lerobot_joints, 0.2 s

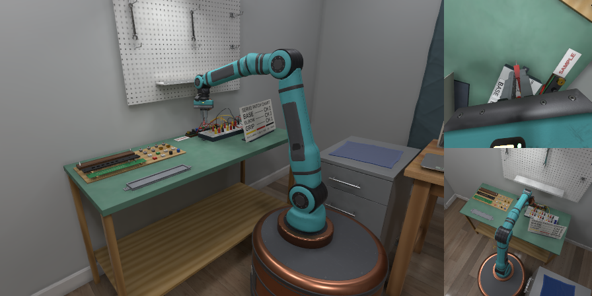R joints -1 11 95 5 79 52, 743 35 885, -8 9 -99, 78 62 -1, 10. Base. Camera -418 1000 1252, 68 -65 -34, -70 -72 -2
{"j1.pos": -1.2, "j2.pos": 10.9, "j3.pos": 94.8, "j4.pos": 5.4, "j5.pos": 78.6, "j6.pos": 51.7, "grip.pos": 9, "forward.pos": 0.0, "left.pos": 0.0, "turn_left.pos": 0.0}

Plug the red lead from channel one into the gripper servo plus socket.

{"j1.pos": 2.4, "j2.pos": 9.8, "j3.pos": 92.4, "j4.pos": -0.6, "j5.pos": 77.6, "j6.pos": 58.0, "grip.pos": 6, "forward.pos": 0.1, "left.pos": 0.0, "turn_left.pos": 0.0}
